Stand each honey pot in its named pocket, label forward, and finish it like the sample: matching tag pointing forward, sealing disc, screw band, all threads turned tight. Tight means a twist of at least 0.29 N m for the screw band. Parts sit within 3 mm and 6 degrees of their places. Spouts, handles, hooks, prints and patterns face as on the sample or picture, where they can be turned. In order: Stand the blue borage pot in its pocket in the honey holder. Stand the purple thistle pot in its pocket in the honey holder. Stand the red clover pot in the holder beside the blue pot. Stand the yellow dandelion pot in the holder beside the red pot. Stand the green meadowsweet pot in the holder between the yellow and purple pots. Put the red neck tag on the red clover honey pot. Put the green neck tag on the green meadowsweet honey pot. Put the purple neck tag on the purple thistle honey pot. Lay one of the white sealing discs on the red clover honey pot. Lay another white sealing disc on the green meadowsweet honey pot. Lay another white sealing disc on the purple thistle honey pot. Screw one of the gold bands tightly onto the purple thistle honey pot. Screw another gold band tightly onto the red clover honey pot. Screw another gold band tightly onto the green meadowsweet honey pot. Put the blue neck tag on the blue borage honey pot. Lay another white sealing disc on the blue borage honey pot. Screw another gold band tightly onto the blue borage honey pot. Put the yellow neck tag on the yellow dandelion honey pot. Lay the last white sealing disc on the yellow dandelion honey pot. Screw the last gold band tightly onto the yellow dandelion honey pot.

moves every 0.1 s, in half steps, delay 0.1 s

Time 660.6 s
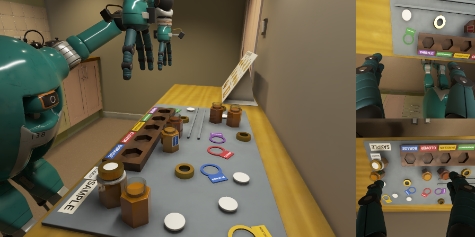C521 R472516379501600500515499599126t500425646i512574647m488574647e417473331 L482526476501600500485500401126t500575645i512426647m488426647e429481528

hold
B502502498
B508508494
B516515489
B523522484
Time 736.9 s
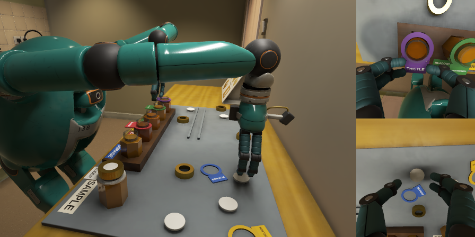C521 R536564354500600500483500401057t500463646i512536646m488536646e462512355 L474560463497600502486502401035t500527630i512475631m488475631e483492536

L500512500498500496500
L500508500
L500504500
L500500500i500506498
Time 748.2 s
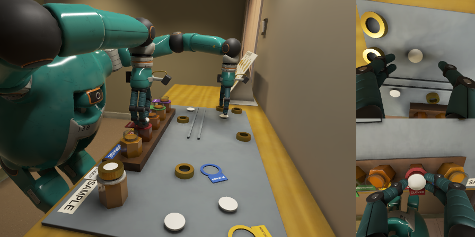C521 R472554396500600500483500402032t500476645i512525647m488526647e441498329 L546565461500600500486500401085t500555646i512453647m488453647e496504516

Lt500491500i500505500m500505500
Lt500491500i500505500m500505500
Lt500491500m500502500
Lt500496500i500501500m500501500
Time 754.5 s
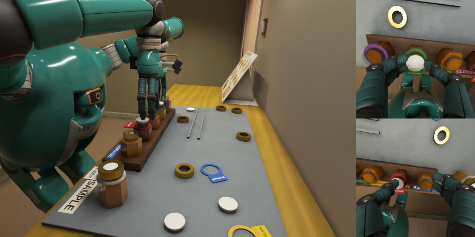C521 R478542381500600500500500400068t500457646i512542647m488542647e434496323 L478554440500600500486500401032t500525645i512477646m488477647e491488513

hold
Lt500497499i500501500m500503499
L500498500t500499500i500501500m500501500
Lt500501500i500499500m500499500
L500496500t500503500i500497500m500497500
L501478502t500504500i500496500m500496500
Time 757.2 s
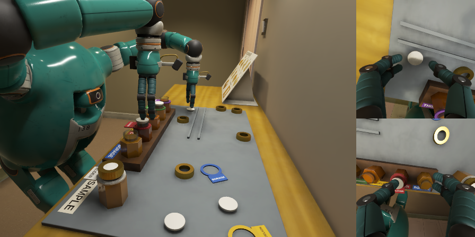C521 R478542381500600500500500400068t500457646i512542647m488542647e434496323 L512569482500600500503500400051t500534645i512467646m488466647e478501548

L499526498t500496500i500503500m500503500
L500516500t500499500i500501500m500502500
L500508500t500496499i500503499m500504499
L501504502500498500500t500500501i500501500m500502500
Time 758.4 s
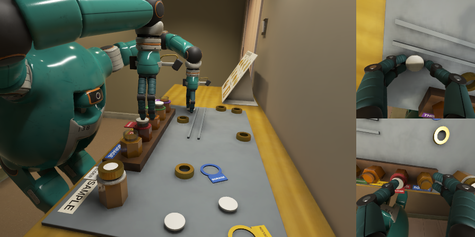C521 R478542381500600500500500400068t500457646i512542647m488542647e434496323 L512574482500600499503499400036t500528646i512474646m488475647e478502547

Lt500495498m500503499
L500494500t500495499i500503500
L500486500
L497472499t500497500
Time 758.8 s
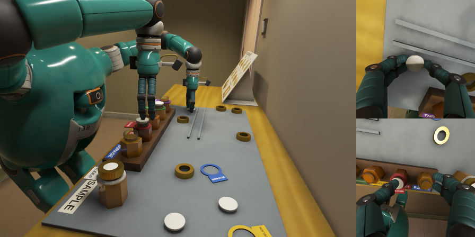C521 R478542381500600500500500400068t500457646i512542647m488542647e434496323 L512574482500600500503500400033t500525645i512476646m488476646e478502547

L494458496m500504500
L482438486
L465424475
L443422461
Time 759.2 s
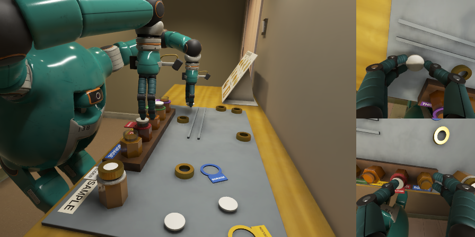C521 R478542381500600500500500400068t500457646i512542647m488542647e434496323 L510565481500600500503500400032t500525645i512476647m488476647e477500548

L427426447t500495499i500503499
L417442440e511464468
L417458440
L428482448
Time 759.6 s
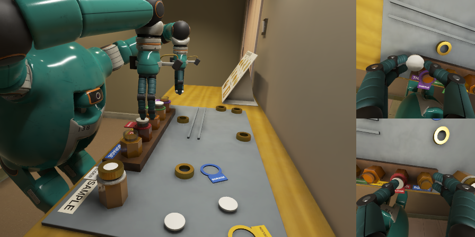C521 R478542381500600500500500400068t500457646i512542647m488542647e434496323 L496550470501600500503500400032t500525645i512476646m488476647e478493543

L441502457
L464518473
L485524487
L496518497
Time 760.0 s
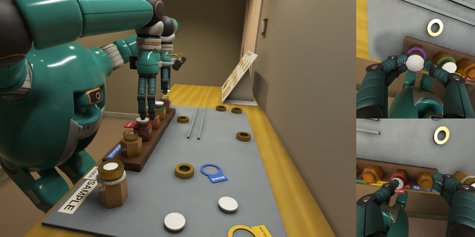C521 R478542381500600500500500400068t500457646i512542647m488542647e434496323 L483549461500600500503500400032t500525645i512476646m488476647e482490536

L498508501
hold
L500500500
hold
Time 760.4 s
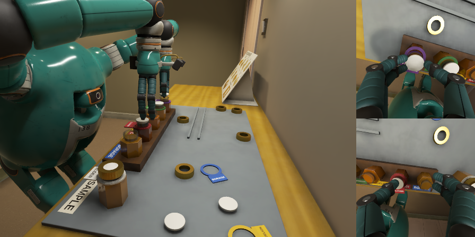C521 R478542381500600500500500400068t500457646i512542647m488542647e434496323 L482551461500600500503500400032t500525645i512476646m488476647e482491536

L500504500
L501508502
L501510502
L500512500
L500512500
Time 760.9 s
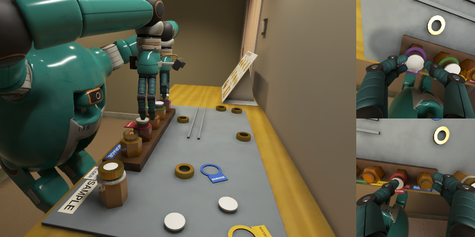C521 R478542381500600500500500400068t500457646i512542647m488542647e434496323 L482553461500600500503500400032t500525645i512476646m488476647e483491536

L500510500
L500506500
hold
hold
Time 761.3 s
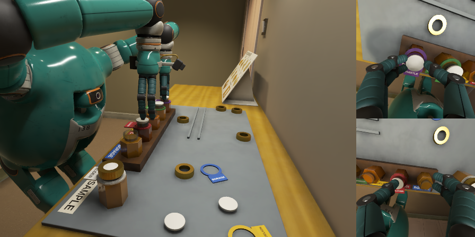C521 R478542381500600500500500400068t500457646i512542647m488542647e434496323 L482555461500600500503500400032t500525645i512476646m488476647e483492536

L500500500t500498500i500501500m500502500
Lt500499500i500500501m500501500
L500498500t500501500i500498500m500498500
L500494500t500503500i500497500m500497500
L503478501502498499500t500504500i500496500m500496500
L511462504500490500500t500508500i500492500m500492500e488482503
L541464516500470500500t500515500i500485500m500485500
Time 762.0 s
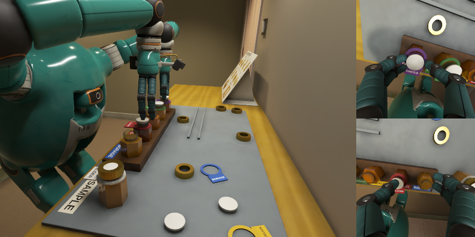C521 R478542381500600500500500400068t500457646i512542647m488542647e434496323 L482552461500600500504500400038t500528646i512474647m488473647e483491536

L575478530500450500500t500514500i500486500m500486500
L599498543500432500500
L611512548500418500500
L612522547501412497500
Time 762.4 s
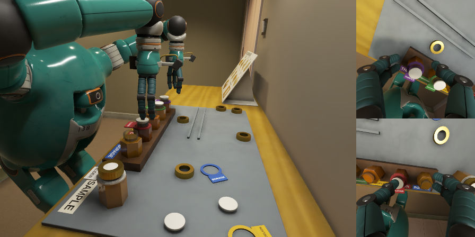C521 R478542381500600500500500400068t500457646i512542647m488542647e434496323 L497547467499600500538500407066t500542646i512460647m488459647e480491540

L613526545501410497500e506512499
L613530545501408497500e511508490
L611532546501410497500e516510483
L605536542501416497500
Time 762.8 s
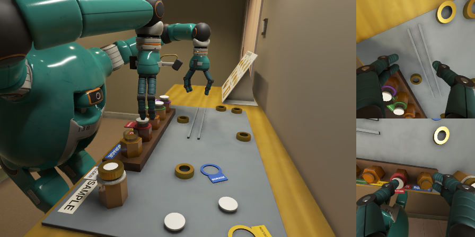C521 R478542381500600500500500400068t500457646i512542647m488542647e434496323 L521553477500600500587500451068t500543646i512458647m488458647e481494540

L599536538499424498500
L582532531499440498500
L563532525502454499500
L541530516502470499500
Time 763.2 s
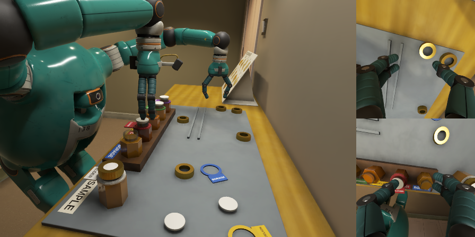C521 R478542381500600500500500400068t500457646i512542647m488542647e434496323 L542560485500600499600500505068t500543646i512458647m488458647e486498535

L523524506501484497500
L510514502
L502504499499498498500
L500500500
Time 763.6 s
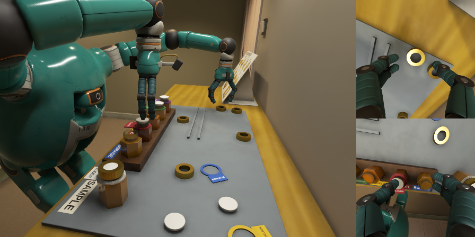C521 R478542381500600500500500400068t500457646i512542647m488542647e434496323 L549565488500600500598500520068t500543646i512458647m488458647e489501532

hold
L500502500t500496500i500504500m500504500
L502514499t500495500i500505500
L502526499501500502500i500505500m500505500
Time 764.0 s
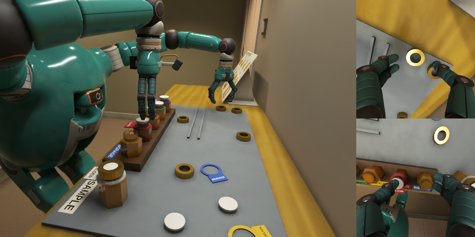C521 R478542381500600500500500400068t500457646i512542647m488542647e434497323 L549566488501600500598499521066t500542646i512459647m488459647e489501532

L502534499t500495500i500505500m500505500
L501534502t500495500i500505500m500505500
L501524502t500495500i500505500m500505500
L500514500t500495500i500505500m500506500
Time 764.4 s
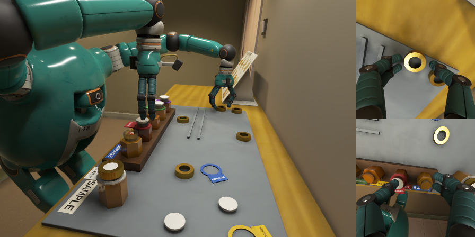C521 R478542381500600500500500400068t500457646i512542647m488542647e434497323 L549573488500600500598500521054t500536646i512465647m488465647e490503532

L500506500t500494500i500505500m500506500
Lt500494500i500505500m500506500
Lt500494500i500505500m500506500
L500500500t500499500i500505500m500502500
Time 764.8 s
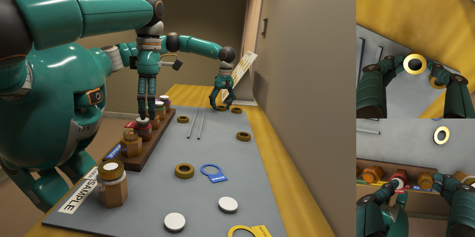C521 R478542381500600500500500400068t500457646i512542647m488542647e434497323 L549574488500600500598500521043t500530646i512471647m488471647e490504532

Lt500493498i500505499m500506498
Lt500481493i500513496m500515495
Lt500469488i500521493m500523492
L500498500t500468486i500523492m500525492
L497482499500498500500i500524492
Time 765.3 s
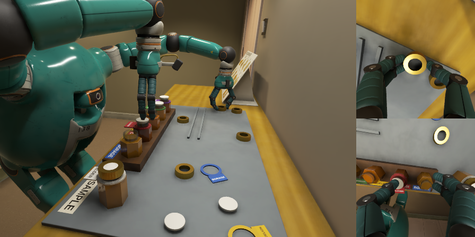C521 R478542381500600500500500400068t500457646i512542647m488542647e434497323 L549574488500600500598500521039t500528645i512472646m488472647e490504532

L489462496500496500500t500469487m500525492
L464446486500486500500e482466513
L437442475500476500500
L414442464500466500500
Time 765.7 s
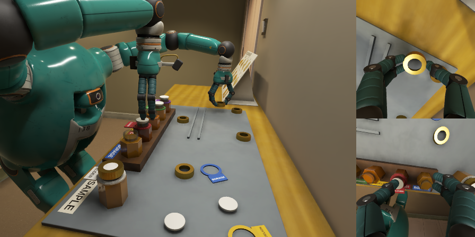C521 R478542381500600500500500400068t500457646i512542647m488542647e434496323 L546567487500600500597500525039t500527645i512472646m488472647e488500533

L397446459500460500500
L389452456500458500500
L387458455500456500500
L386462453501454502500
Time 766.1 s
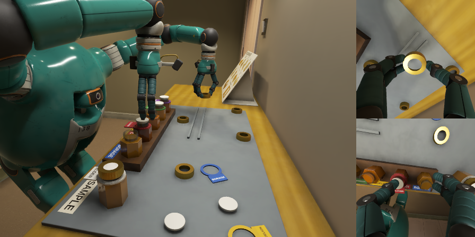C521 R478542381500600500500500400068t500457646i512542647m488542647e434496323 L524555478501600500586500551039t500527645i512472646m488472647e481494540

L386468453501456502500
L389474454500458500500e490472494
L394480456498462501500e493468486
L406492462499470503500
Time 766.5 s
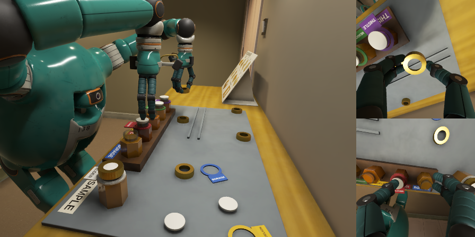C521 R478542381500600500500500400068t500457646i512542647m488542647e434496323 L500548469501600500565499576039t500527645i512472646m488472647e478489540

L425504470499476503500
L453514481499484503500
L477520489499492503500
L491516495500496500500
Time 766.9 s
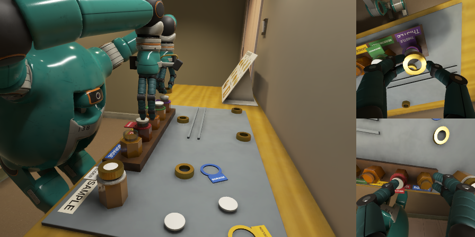C521 R478542381500600500500500400068t500457646i512542647m488542647e434496323 L483548463500600500550500587039t500527645i512472646m488472647e478485537

L499506498500498500500
hold
L500500500
hold
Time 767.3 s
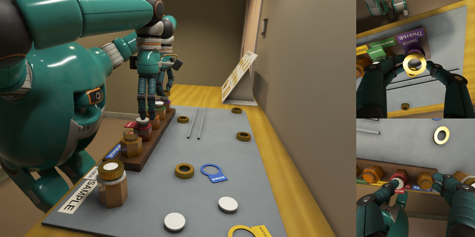C521 R478542381500600500500500400068t500457646i512542647m488542647e434496323 L482550462500600500548500587039t500527645i512472646m488472647e479485536

L498504501
L498508501
L500510500
L500510500
L500512500
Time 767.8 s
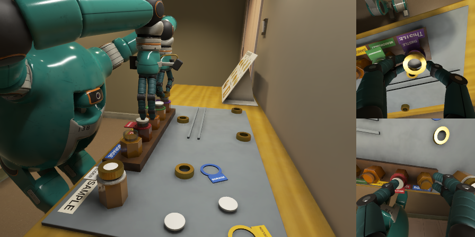C521 R478542381500600500500500400068t500457646i512542647m488542647e434496323 L482551462500600500548500587039t500527645i512472646m488472647e479485536

L500512500
L500510500
L500508500
L500506500
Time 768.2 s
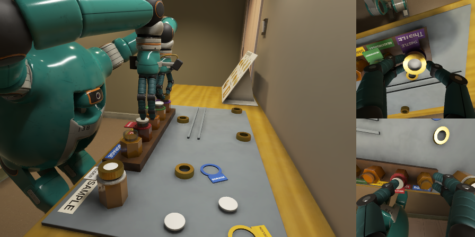C521 R478542381500600500500500400068t500457646i512542647m488542647e434496323 L482554462500600500549500587039t500527645i512472646m488472647e480486536

L500500500
hold
hold
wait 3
L502502499500546500500
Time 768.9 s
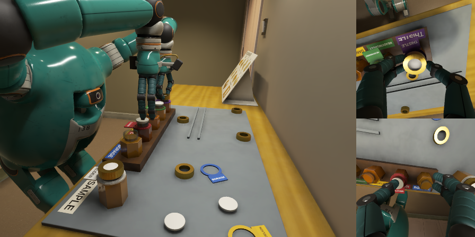C521 R478542381500600500500500400068t500457646i512542647m488542647e434496323 L482554462500600500549500587039t500528645i512472646m488472647e480486536

L502502499500592500500
L502502499500610500500
L500502500500612500500e504506498
L500502500500612500500
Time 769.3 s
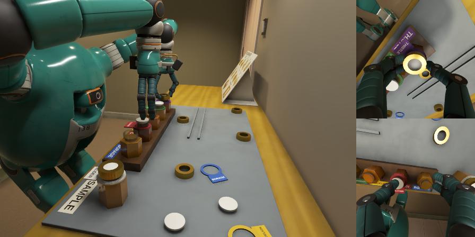C521 R478542381500600500500500400068t500457646i512542647m488542647e434496323 L482554462500600499591501541039t500528645i512472646m488472647e481489537

L499502498500614500500
L499502498502614499500
L499502498502612499500e505506497
L499502498500612500500
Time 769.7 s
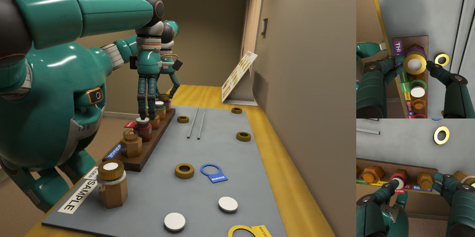C521 R478542381500600500500500400068t500457646i512542647m488542647e434496323 L482554462500600500591500460039t500528645i512472646m488472647e482491536

L499502498500612500500
L500502500500612500500e503508501
L498502501501612502500
L497502499501612502500
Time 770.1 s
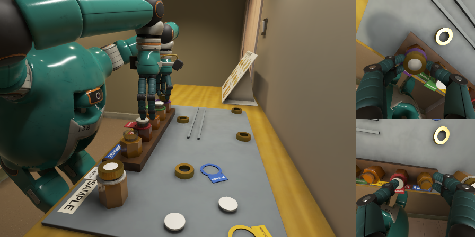C521 R478542381500600500500500400068t500457646i512542647m488542647e434496323 L482554461500600500532500405039t500528645i512472646m488472647e483492536

L498502501500612500500e503508501
L498502501498612501500
L498502501498612501500
L498502501501612502500e504508503
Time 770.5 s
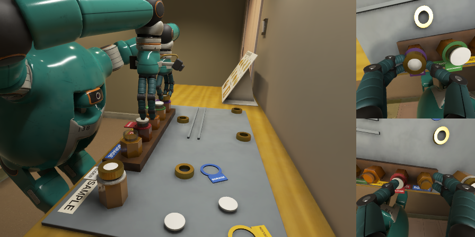C521 R478542381500600500500500400068t500457646i512542647m488542647e434496323 L482554461500600500451500413039t500527645i512472646m488472647e484494536

L498502501501614502500
L498502501500614500500
L499502503500612500500
L499502503501612502500e502508504
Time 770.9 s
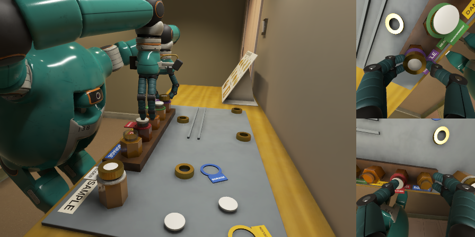C521 R478542381500600500500500400068t500457646i512542647m488542647e434496323 L482554462501600500402501478039t500528645i512472646m488472647e485497536

L501502502501612502500
L501502502501612502500t500470488i500525491m500526491
L501502502501612502500e503508501
L501502502501612502500
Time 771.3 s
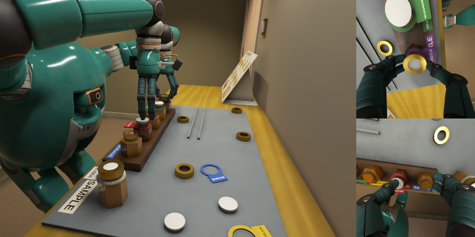C521 R478542381500600500500500400068t500457646i512542647m488542647e434496323 L482555462501600500418501558039t500528645i512472646m488472647e485499537

L501502502501610502500
L501502502501602502500
L501502502501586502500e502506499
L500502500503550501500
